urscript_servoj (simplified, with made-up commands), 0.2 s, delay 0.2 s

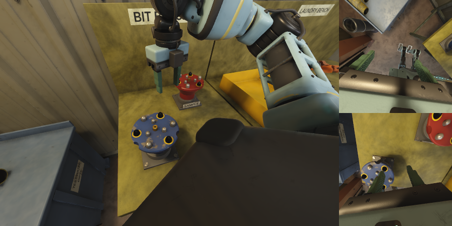R joints 152 62 -94 117 -67 103 -114, 421 -296 232, 1 0 -100, -15 -99 0, 60. L joints 36 134 36 113 -33 101 -138, 315 296 384, 0 0 -100, 0 -100 0, 110. Torso joints 336. Base. Head -47 46. Camera 192 -59 438, 48 -51 -72, -73 -68 0
right: servoj([2.6483, 1.0791, -1.6384, 2.0444, -1.1764, 1.7979, -1.9932])
right: rq_move(116)
left: servoj([0.6357, 2.3304, 0.6253, 1.9690, -0.5816, 1.7545, -2.4158])
left: rq_move(0)
set_torso([0.336])
set_base([0.000, 0.000, 0.0000])
set_head([-0.8183, 0.8008])

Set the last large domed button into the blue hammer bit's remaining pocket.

halt
